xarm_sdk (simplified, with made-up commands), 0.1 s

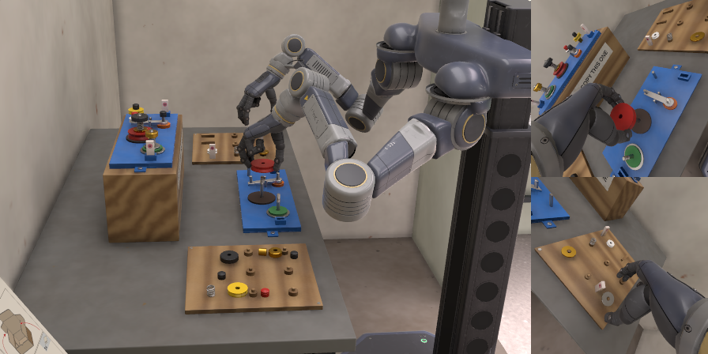R 432 -420 61, 0 1 -100, 94 34 0, 76, tips 15 1 124, 24 92 126, 7 93 126, -10 40 66, -22 39 59. L 458 21 97, 0 1 -100, -87 50 0, 51, tips 15 -13 124, 24 -79 126, 7 -79 126, -10 -43 56, -22 -42 51. Base. Camera 588 1461 693, -9 -91 -40, -100 9 2
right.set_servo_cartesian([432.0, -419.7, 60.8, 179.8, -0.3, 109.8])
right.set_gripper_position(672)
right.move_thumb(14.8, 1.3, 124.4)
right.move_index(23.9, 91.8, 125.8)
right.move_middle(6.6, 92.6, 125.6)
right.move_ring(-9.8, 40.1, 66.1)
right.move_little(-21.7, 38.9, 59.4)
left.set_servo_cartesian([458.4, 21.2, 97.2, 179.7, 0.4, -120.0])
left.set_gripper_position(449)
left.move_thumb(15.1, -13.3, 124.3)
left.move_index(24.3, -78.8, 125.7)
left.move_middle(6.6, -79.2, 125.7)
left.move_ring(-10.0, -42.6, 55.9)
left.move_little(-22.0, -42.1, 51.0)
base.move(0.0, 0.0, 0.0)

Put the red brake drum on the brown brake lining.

right.set_servo_cartesian([431.7, -425.7, 47.0, 179.9, -0.1, 109.9])
right.move_thumb(14.8, 1.6, 124.4)
right.move_index(23.9, 91.9, 125.8)
right.move_middle(6.5, 92.7, 125.6)
right.move_ring(-9.9, 40.3, 65.4)
right.move_little(-21.5, 38.8, 59.4)
left.set_servo_cartesian([458.8, 14.8, 84.8, 179.9, 0.2, -119.9])
left.set_gripper_position(317)
left.move_thumb(15.7, -26.7, 122.8)
left.move_index(23.5, -73.1, 124.8)
left.move_middle(6.3, -71.5, 124.0)
left.move_ring(-10.1, -42.4, 55.8)
left.move_little(-21.4, -41.3, 50.8)
base.move(-0.1, 0.2, 0.0)
